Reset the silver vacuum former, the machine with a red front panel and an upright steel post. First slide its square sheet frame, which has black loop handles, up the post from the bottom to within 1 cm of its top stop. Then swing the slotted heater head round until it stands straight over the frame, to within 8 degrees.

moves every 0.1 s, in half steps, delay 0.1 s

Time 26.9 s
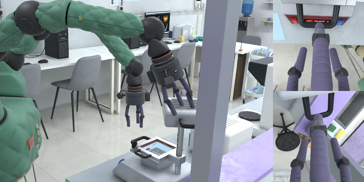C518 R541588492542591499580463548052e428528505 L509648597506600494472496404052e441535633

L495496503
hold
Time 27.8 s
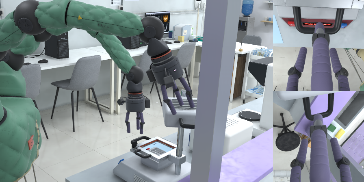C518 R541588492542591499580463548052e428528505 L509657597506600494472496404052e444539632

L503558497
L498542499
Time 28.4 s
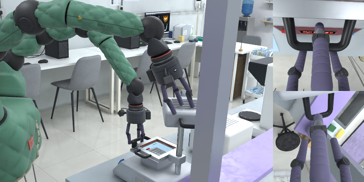C518 R541588492542591499580463548052e428528505 L510668596506600494472496404052e448548630

L498496501500500500460
L498496501500500500460
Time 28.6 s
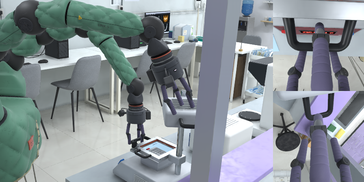C518 R541588492542591499580463548052e428528505 L510668596506600494472496404052e449548630

L498496501501500498460
L498496501500500500465
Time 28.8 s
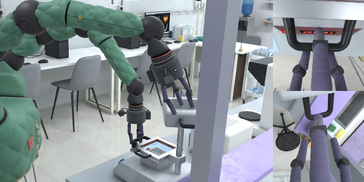C518 R541588492542591499580463548052e428528505 L511668596506600494472496404026e449548630

L495498505500500500500
L495494505
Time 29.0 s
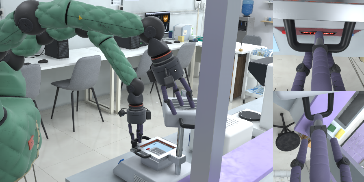C518 R541588492542591499580463548052e428528505 L511668596506600494472496404022e448548630

L495484505
L495466505
R499502504 L495432505
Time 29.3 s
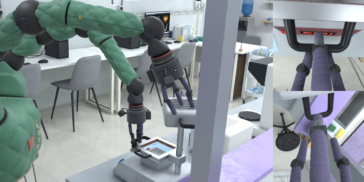C518 R541588492542591499580463548052e427528505 L511668596506600494472496404022e448548630

R503512503 L495394505
R512530503 L495368505
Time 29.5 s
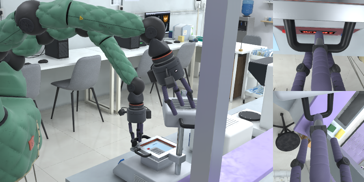C518 R542589492542591499580463548052e427528505 L511666596505600494473495404022e448546630

R522548502 L495360505
R528560504500498500500 L495366505
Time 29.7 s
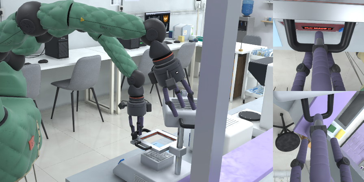C518 R542590492542591499580463548052e429529505 L511657596506600494473495404022e445541631

R530564502 L495380505
R526556503 L495402505
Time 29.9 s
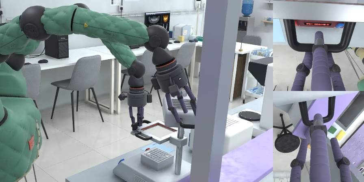C518 R545596492542591499580463548052e432532505 L511647596506600494473495404022e441535632

R520546502 L495422505
R513534504 L495440505
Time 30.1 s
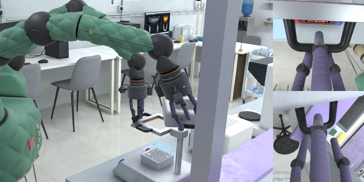C518 R548601492542591500580464548052e435536505 L511639596506600494473495404022e439531632

R508524502 L495450505
R501512502 L495462505
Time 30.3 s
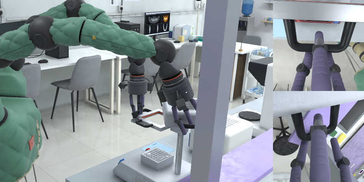C518 R550605492542591500580464548052e437539506 L511635596506600494473495404022e437529632

hold
hold
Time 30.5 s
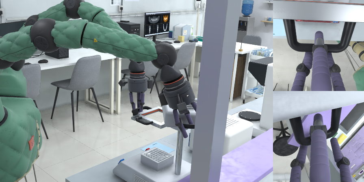C518 R551607492542591500580463548052e438540506 L511632596506600494473495404022e436528632

R495496505
hold
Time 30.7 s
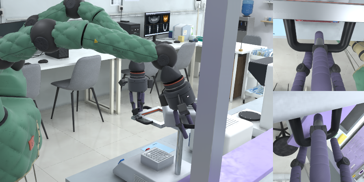C518 R551607492542591500580463548052e438540506 L511632596505600494473495404022e436528632

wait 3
R491494504
hold
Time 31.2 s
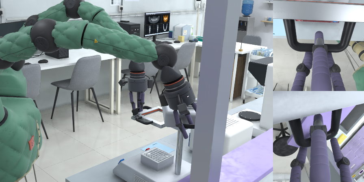C518 R551607492542591500580463548052e438540506 L511632596505600494473495404022e436528632

hold
hold
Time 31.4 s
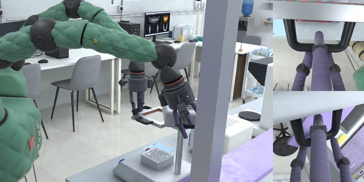C518 R551607492542591500580463548052e437540506 L511632596505600494473495404022e436528632

hold
R495494503498500499468 L495482505501502498530
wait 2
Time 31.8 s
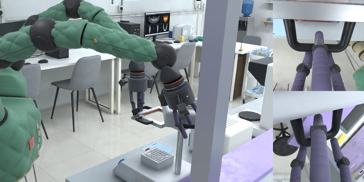C518 R551607492542591499580464548052e437540506 L511632596505600494473496404022e436528632

hold
hold
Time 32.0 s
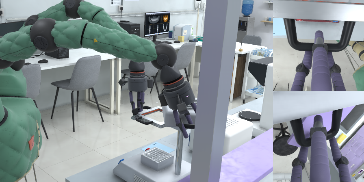C518 R550607492542591499580464549040e437540506 L511631596506600494473496404029e436528632

R497496503
hold
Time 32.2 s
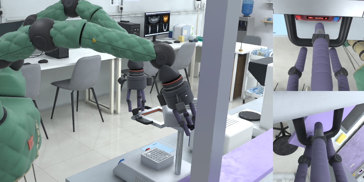C518 R550607492542591499579464549023e438540506 L510630596506600494472496404052e436527633

hold
R495496505500504500496 L497488503
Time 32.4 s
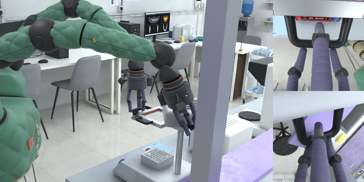C518 R550607492542591499579464549023e438540506 L510630596506600494472496404052e436528632

R486496504500508500500 L495474505
R467496505502514501500 L488446513
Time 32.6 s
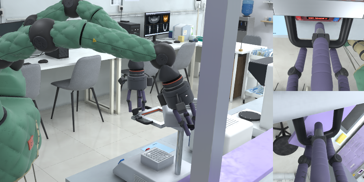C518 R550607492542591499580464548023e438540506 L510630596506600494472496404052e436528633

R446496507503524503500 L474418526
R421496513503534503500 L456400544500500500540
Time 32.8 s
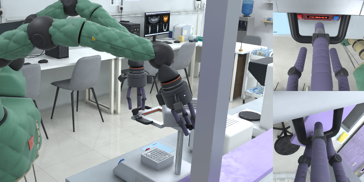C518 R548607492542591498582464545023e436539506 L510626597506600494472496404052e435526633

R405496519503542503500 L439398562500500500540
R395496526505546505500 L424412576500500500540
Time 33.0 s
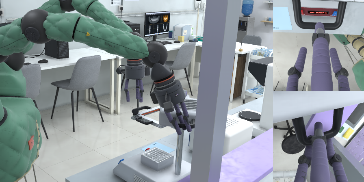C518 R542607493541591494586464537023e432534505 L506618600507600494472496404052e430521636

R393496534505550505500 L415428588500500500540
R394496543507550506500 L407444594499500502540
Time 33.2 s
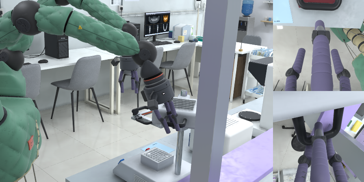C518 R533607495539592490590464525023e426528506 L500610607507600494472496404067e423516640

R397496548505550504500 L403458599499500502527
R401496555507550504500 L401468601
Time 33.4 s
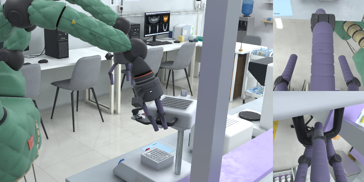C518 R525607498536592486593465511023e420523507 L493606614507600494472496404100e415511645

R406496560507552504500 L400478602
R410496566507552504500 L398484602
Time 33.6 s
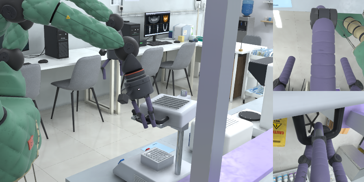C518 R517607503533593483594466497022e415520508 L485604622507600493472496404102e406508650

R415496571508550502508 L398490602
R422496577508550502506 L398494602
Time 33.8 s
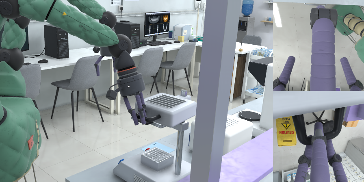C518 R510607508530593480593467483022e411517510 L477602631507600493472495404102e398505655

R426496583508550502500 L401498599
R432496587508550502500 L411502585
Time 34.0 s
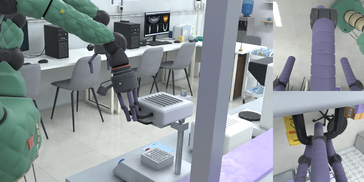C518 R504607515526594478589468469022e408515512 L469602639507600493472495404102e389503658

R439496591508550500500 L431502566
R445496592508548500500 L454502543
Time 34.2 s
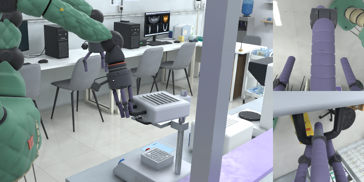C518 R499607522523594476584469456022e407514515 L462603647507600493472495404102e381502660

R452496596509548498500 L475500522
R457496598507548498500
